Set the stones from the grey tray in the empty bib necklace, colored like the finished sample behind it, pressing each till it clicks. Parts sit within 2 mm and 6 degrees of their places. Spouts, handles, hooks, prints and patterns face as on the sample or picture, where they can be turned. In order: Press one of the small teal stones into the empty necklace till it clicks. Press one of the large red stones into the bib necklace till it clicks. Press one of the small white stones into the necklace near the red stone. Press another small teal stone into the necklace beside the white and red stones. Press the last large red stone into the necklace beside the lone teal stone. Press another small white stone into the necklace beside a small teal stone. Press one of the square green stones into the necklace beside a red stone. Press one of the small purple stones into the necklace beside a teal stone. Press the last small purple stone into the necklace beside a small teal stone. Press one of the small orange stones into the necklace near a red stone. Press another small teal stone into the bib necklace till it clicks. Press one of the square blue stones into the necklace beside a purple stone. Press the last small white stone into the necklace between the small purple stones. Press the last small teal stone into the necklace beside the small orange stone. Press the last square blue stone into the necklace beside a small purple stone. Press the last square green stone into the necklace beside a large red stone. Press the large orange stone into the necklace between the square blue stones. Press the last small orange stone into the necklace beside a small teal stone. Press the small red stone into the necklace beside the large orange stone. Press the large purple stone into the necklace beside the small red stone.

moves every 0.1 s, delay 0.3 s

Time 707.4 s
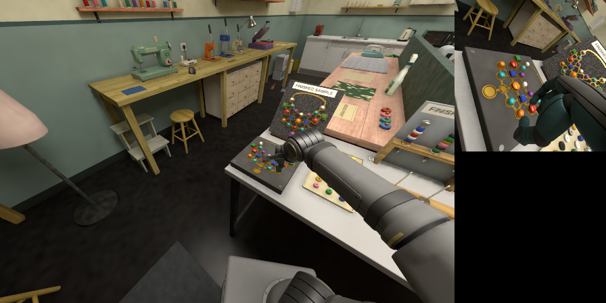C542 R547601344500600500514500599014t514521590i514558592m505537562e563551237 E508542

R499502498
hold
hold
R499501498
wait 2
B500498499
B499493494
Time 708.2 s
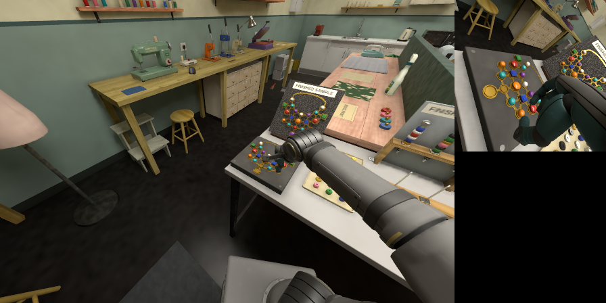C542 R547601344500600500514500599014t514521590i514558592m505537562e562551238 E508542

R501501498 B498486488
B497478481
B495471475
B494464470
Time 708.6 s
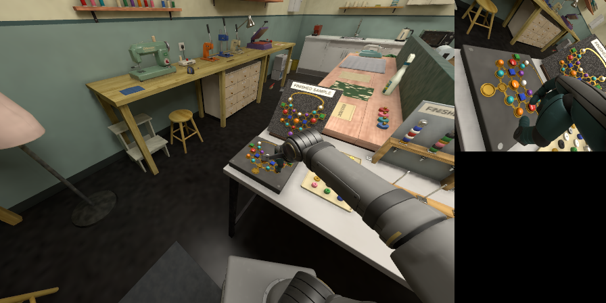C542 R547601344500600500514500599014t514521590i514558592m505537562e563551237 E508542

B493458464
B492452459
B490447454
B489442450
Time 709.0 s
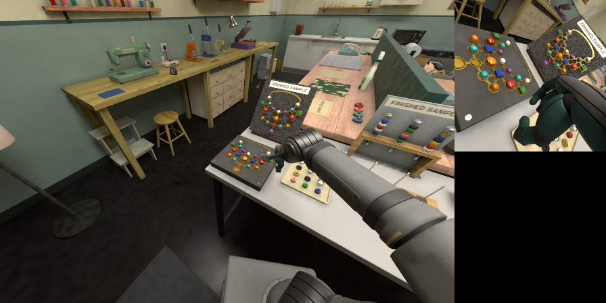C542 R547601344500600500514500599014t514521590i514558592m505537562e563551237 E508542

B489438447
B488434444
B487432441
B487430440
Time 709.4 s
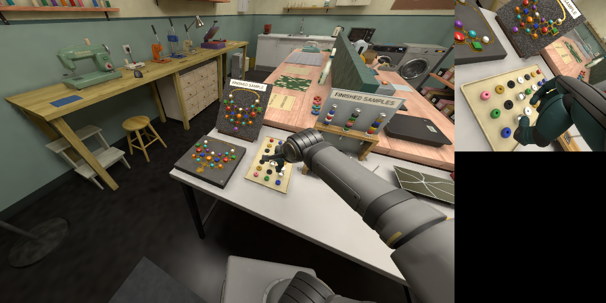C542 R547601344500600500514500599014t514521590i514558592m505537562e559551239 E508542

B487429439
B486429439
B486430439
B487431440
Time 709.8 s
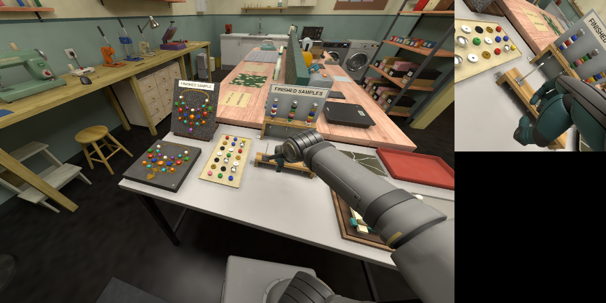C543 R547601344500600500514500599014t514521590i514558592m505537562e563551237 E508542

B487433442
B488436445
B489440449
B490444452
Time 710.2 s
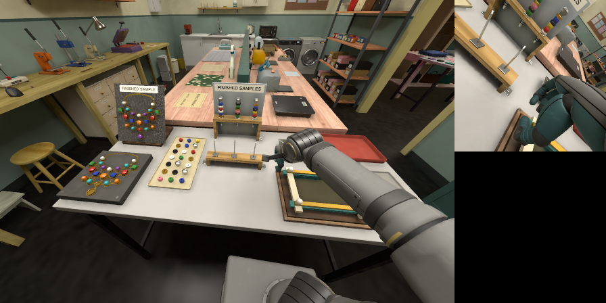C543 R547601344500600500514500599014t514521590i514558592m505537562e562551237 E508542

B491449456
B492455461
B493461467
B495467472
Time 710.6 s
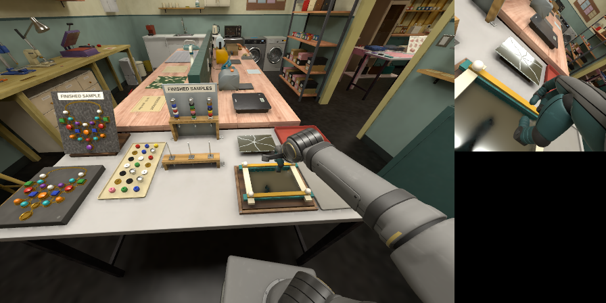C542 R547601344500600500514500599014t514521590i514558592m505537562e562551238 E508542

B496474478
B497482484
B499490491
hold
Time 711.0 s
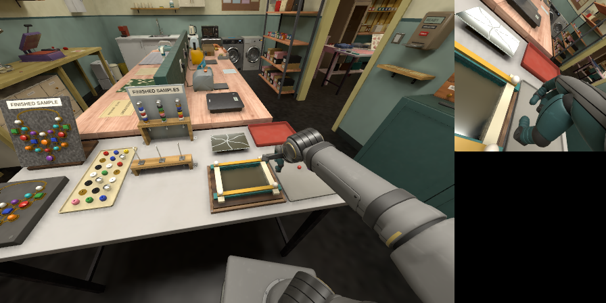C542 R547601344500600500514500599014t514521590i514558592m505537562e562551238 E508542

hold
hold
hold
hold
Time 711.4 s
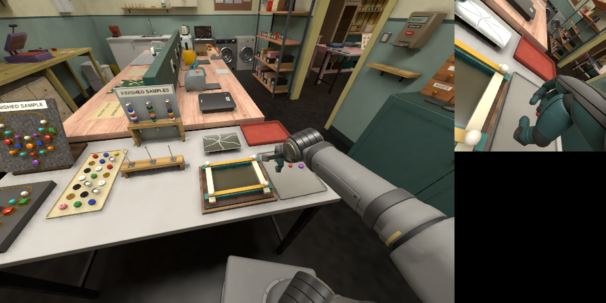C542 R547601344500600500514500599014t514521590i514558592m505537562e562551238 E508542

R507506504500501500500
R516511511
R525518518500502500500
R531522523500503500500
R535525526500503500500
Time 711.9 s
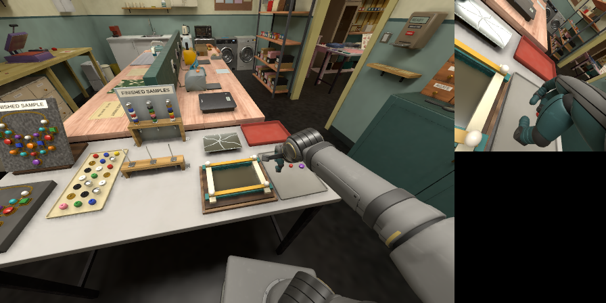C542 R550603346500600500515500599014t514521590i514558592m505537562e561550240 E508542

R537525527500503500500
R538523527
R536522527502503499500
R530522523502503499500
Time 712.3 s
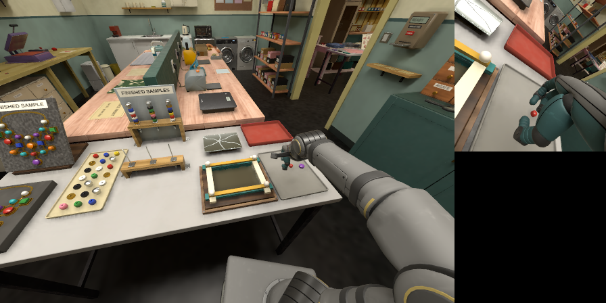C542 R560611355499600499518501598014t514521590i514558592m505537562e554548251 E508542

R522523517501503499500
R514519509501503500500
R507512504
R503505500
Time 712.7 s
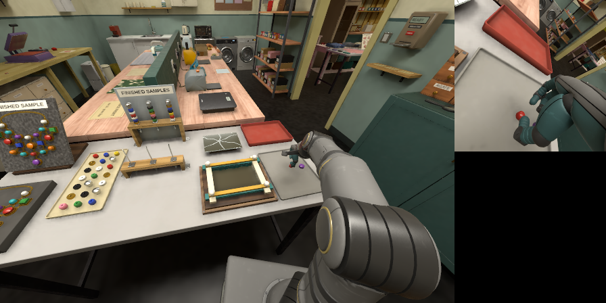C542 R574620366500600499522501598014t514521590i514558592m505537562e541550269 E508542

hold
R499500498
hold
hold
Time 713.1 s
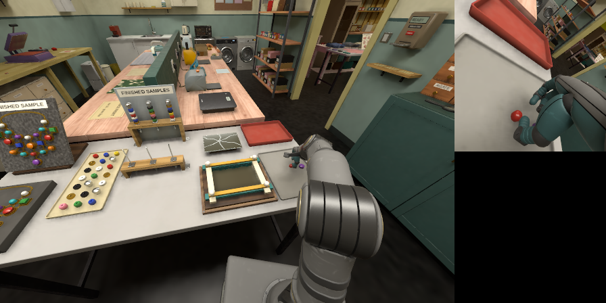C542 R576624368500600500524500597014t514521590i514558592m505537562e540551272 E508542

hold
hold
R500498497
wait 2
R499499498
hold
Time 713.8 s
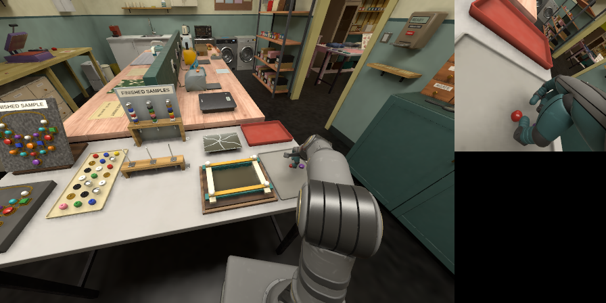C542 R576623368500600500524500597014t514521590i514558592m505537562e540551272 E508542

hold
R498505497
R496510496
R497512496500501500500
R498509497t500503500i500497500
R499507498t500505500i500495500
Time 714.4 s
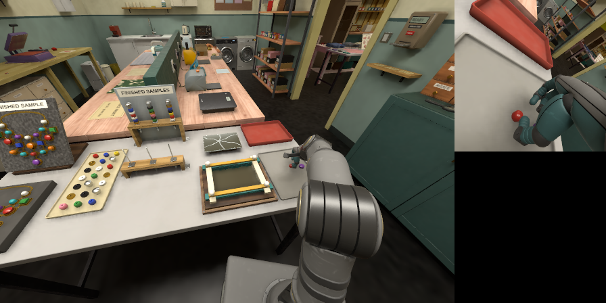C542 R576625368500600500524500597014t514521590i514558592m505537562e540552272 E508542

R500504498
Ri500495500
Rt500502500i500495500
Ri500495500
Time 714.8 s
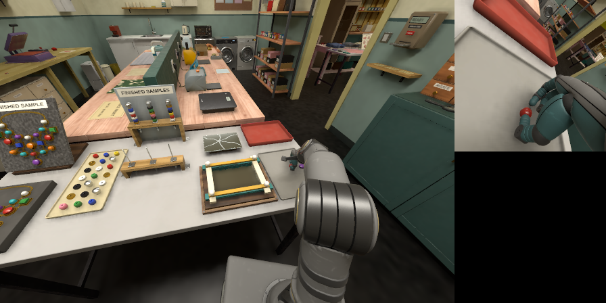C542 R575628368500600500524500597008t514525591i515554592m505537562e540552273 E508542

Rt500498499i500499499
Rt501501499i501497498m500500499
R499499498t501505497i501494496m501500497
R499496498500499499500t501508497i501493496
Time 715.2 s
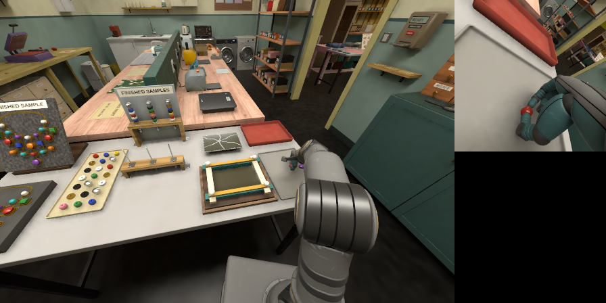C542 R576628368500600500524500597006t514526591i515551592m505537562e540552273 E508542

R498491497m500500497
R496482494500498500500t500508497i501492497m500500497
R492474489500497500500
R483467480500497500500t501509496m500500497
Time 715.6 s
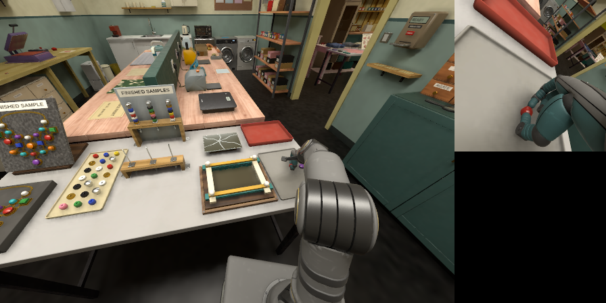C542 R575626367500600500523500597005t515526590i515550591m505537558e540552272 E508542

R475465471499497500500i502491495
R471470466499497501500e538494457
R471474465m500500498e540499461
R472474466500498500500
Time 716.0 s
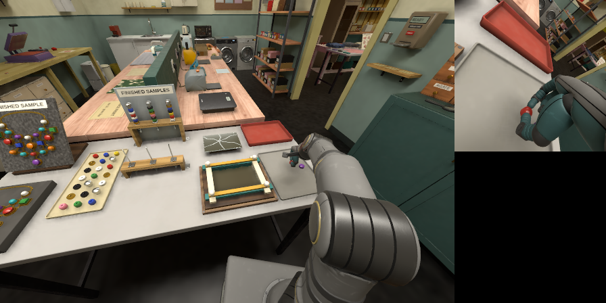C542 R570616362500600500520500598005t515526590i515550592m505537555e546548261 E508542

R472475468500498499500
R476478472
R481482477499498500500
R488489485
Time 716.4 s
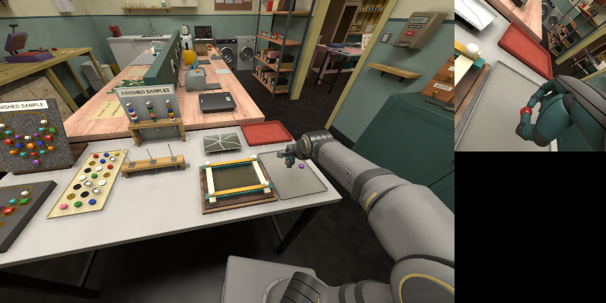C542 R559606351500600501517500599005t515526590i516550592m505537554e560549244 E508542

hold
hold
hold
hold
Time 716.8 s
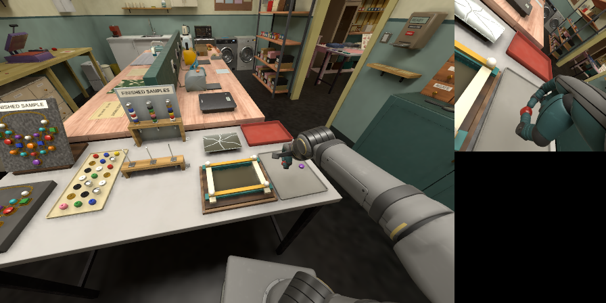C542 R554601346500600500515500599005t515526590i516550592m505537553e563551239 E508542

hold
R499502498
R499503498
hold
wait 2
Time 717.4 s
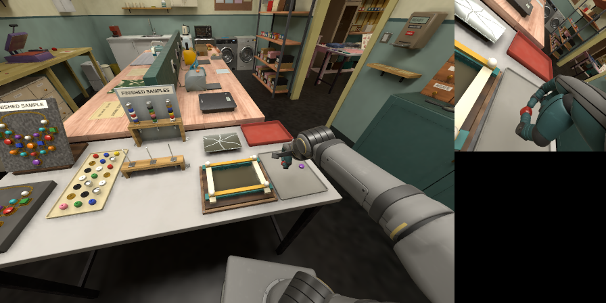C542 R554601346500600500515500599005t515526590i516550592m505537553e563551239 E508542

B500501501
B501506505
B502513511
B502521519
B503529526
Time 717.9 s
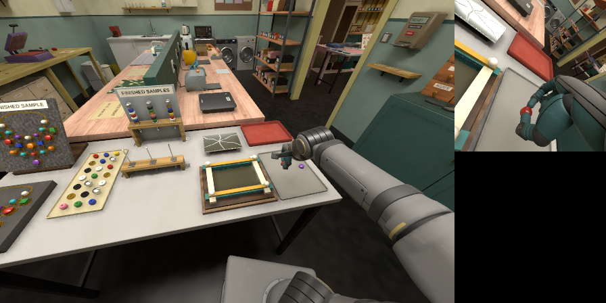C542 R554601346500600500515500599005t515526590i516550592m505537553e562551239 E508542

B504536532
B504543538
B504549543
B505554548
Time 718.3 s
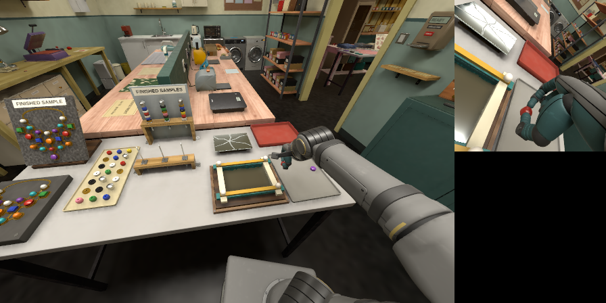C542 R554601346500600500515500599005t515526590i516550592m505537553e560551240 E508542

B505559553
B505563557
B505567559
B506569561
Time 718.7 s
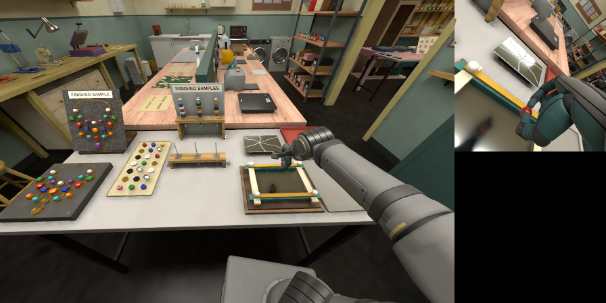C542 R554601346500600500515500599005t515526590i516550592m505537553e559551240 E508542

R499501497 B506571563
B505571564
B505571564
B505571563
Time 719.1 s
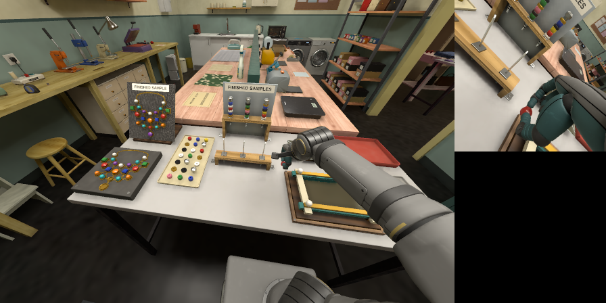C542 R554601346500600500515500599005t515526590i516550592m505537553e559551240 E508542

B505569561
B505566558
B505562555
B505558552
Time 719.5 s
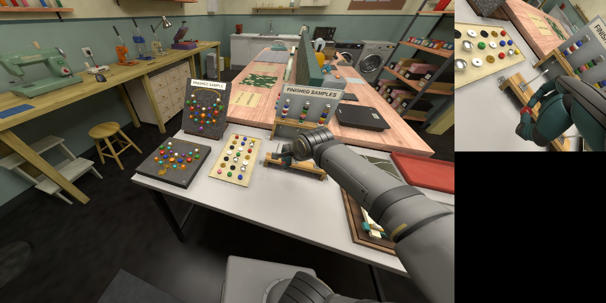C543 R554601346500600500515500599005t515526590i516550592m505537553e563551238 E508542

B505553547
B504547542
B504540536
B504533530
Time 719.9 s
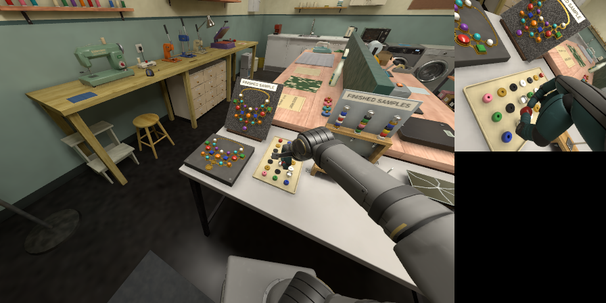C542 R554601346500600500515500599005t515526590i516550592m505537553e563551238 E508542

B503527524
B502519518
B501511510
hold
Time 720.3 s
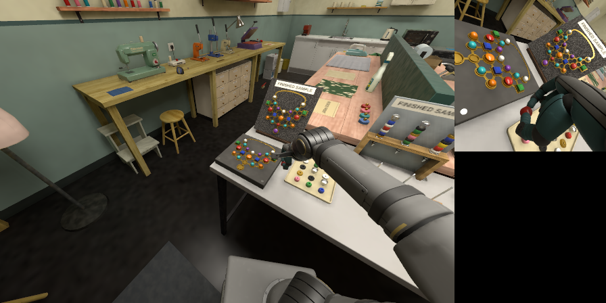C543 R554601346500600500515500599005t515526590i516550592m505537553e563551238 E508542

hold
R494505504500499500500
R487510512501498500500
R478516522501498500500
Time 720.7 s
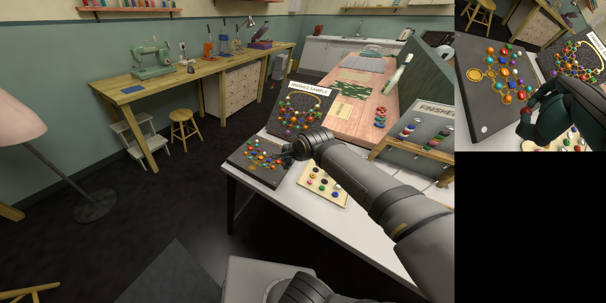C542 R554601346500600500515500599005t515526590i516550592m505537553e563551239 E508542

R473519527500497500500
R469521530500497500500
R469521530500497500500
R473520525501497500500
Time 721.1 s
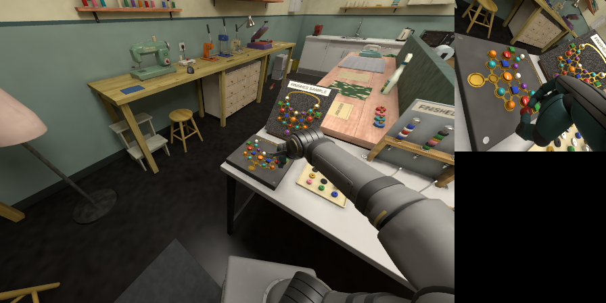C542 R547606354500600500512500599005t515526590i516550592m505537553e557548247 E508542

R479519519501497501500
R487515510501497501500
R494510504
R498505499500499500500
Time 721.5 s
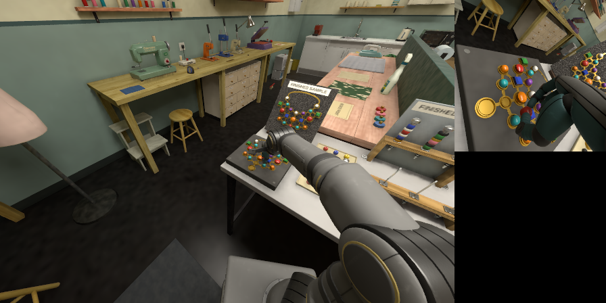C542 R538613364501600500508500600005t515526590i516550592m505537553e544548259 E508542

R499502497
hold
hold
hold
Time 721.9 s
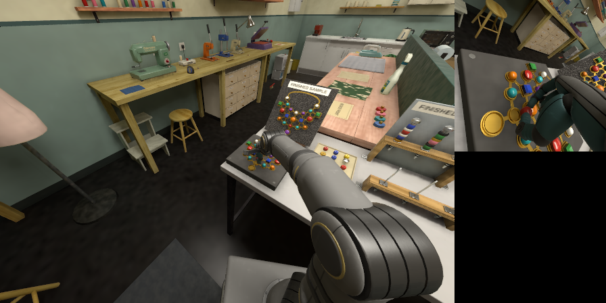C542 R536616367500600500506500600005t515526590i516550592m505537553e541549262 E508542

hold
R499499497
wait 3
R498505496t502511496i502489494m500501500
R497510495t502518491i503483489
R497512495t503521487i503480485
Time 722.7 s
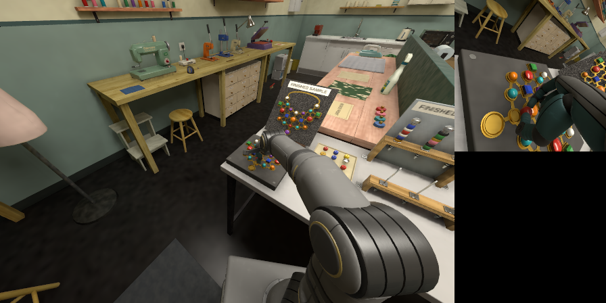C542 R535616367500600500506500600005t515526590i516550592m505537553e541549262 E508542

R498509496t503521487
R499508497t503522486i504479484
R500508497m500500499
R499510496
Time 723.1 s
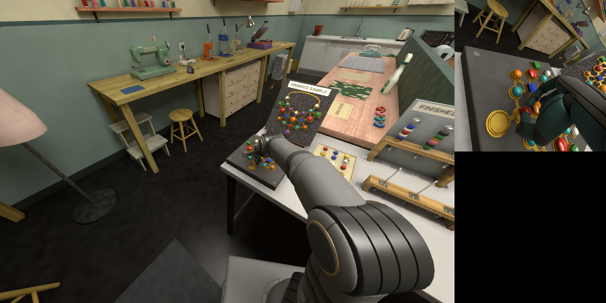C542 R535620366500600500506500600005t515526591i516550592m505538553e540549263 E508542

R499514496
R499514496
hold
hold
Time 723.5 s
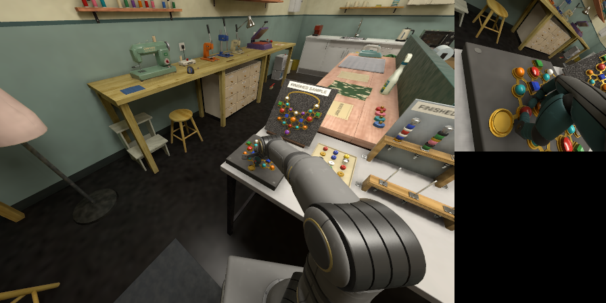C542 R535622367499600501506500600005t516526591i515550592m505538553e540549264 E508542

hold
R499506496t500512495i502488494
R499501496t500500501i500499500
R499499496t500499500i500501500
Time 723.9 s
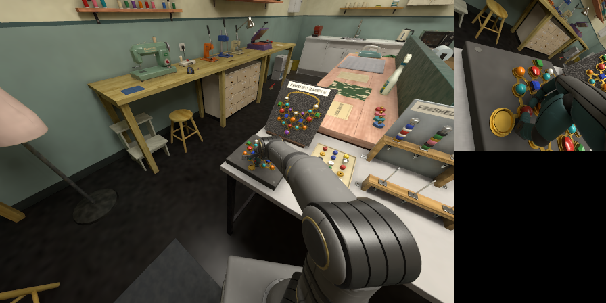C542 R535622368499600501506499600005t516526589i515550591m505538552e539549265 E508542

R499497496i500501500
R499493495t500499500
R500488495t500498500i500501500
R503481491501501500500t499492502i499509500m500499502
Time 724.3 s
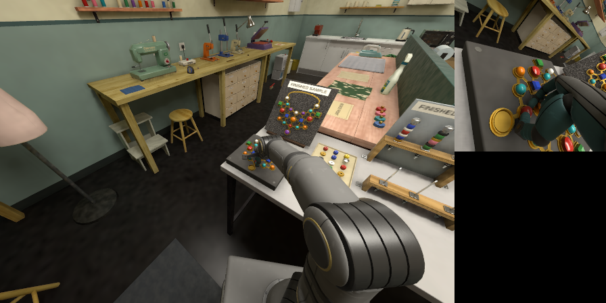C542 R535621367500600500506500600006t516525590i515551592m505538552e540549263 E508542

R507473486500502500500t499493501m500499506
R515467476500502500500t498496500i499507500m500499507
R522464469500503500500m500499506
R527466464t499500500m500500504
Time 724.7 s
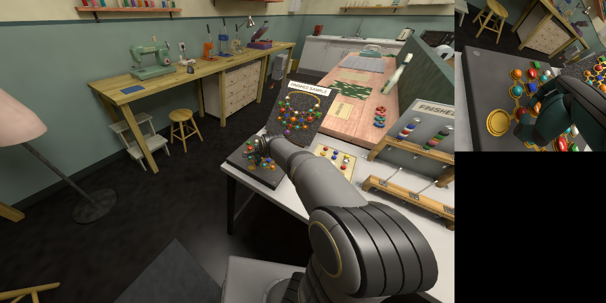C542 R536616365500600500507500600014t516520591i514556592m505537554e544548259 E508542

R527469465500503500500
R523475469e522505481
R518480476499502500500m500500501e514504489
R510489485
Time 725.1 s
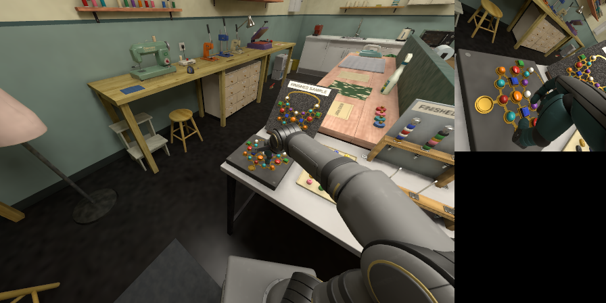C542 R544603355500600501510499600017t514518590i514560592m505536561e558549247 E508542

hold
R500500497
hold
hold
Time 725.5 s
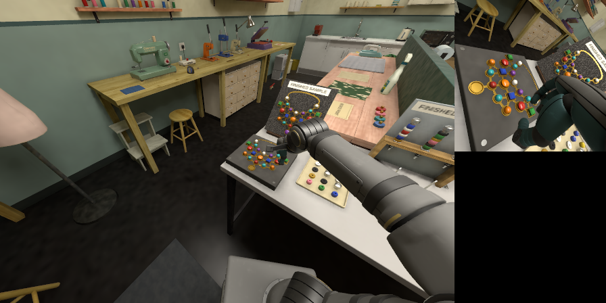C542 R550596348500600501512499599018t514518590i514560592m505536562e563550241 E508542

hold
hold
R499502497
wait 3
B500499499
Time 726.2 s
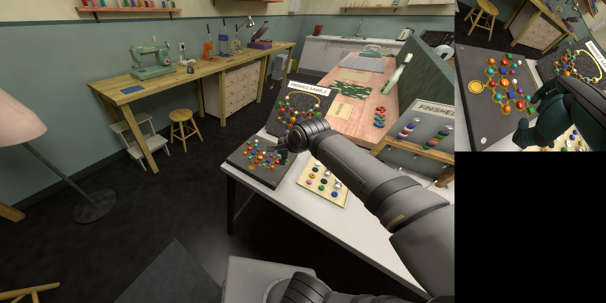C542 R550596348500600500512500599018t514518590i514560592m505536562e563550241 E508542

B499494494
B498486487
B496477480
B495470474
B494463468
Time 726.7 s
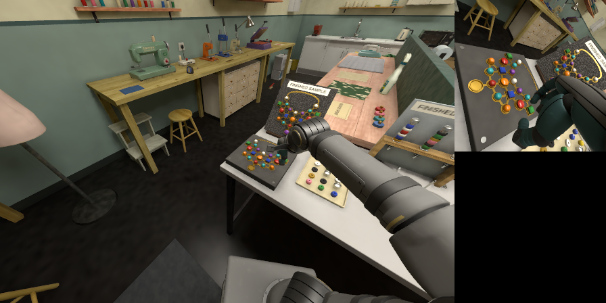C542 R550596348500600500512500599018t514518590i514560592m505536562e565550240 E508542

B493457461
B491451456
B490446451
R500501497 B489441447
